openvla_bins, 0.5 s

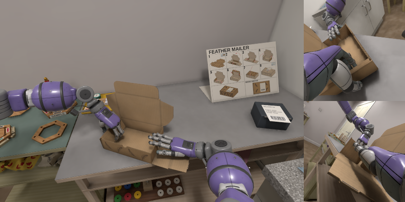R 62 231 667, -50 54 68, -79 -61 -9, 28, tips 56 104 74, 27 142 99, 4 153 102, -18 144 99. L -182 157 722, -1 79 61, -93 -24 29, 38, tips 15 -20 124, 23 -73 125, 6 -72 124, -10 -44 61. Base. Camera 558, -7 -82 -57

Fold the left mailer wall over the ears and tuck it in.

128 128 128 128 128 128 69 128 128 128 128 130 127 128 128 128 128 129 127 128 128 128 128 128 128 129 128 126 128 129 131 129 129 129 129 128 130 132 128 128 128
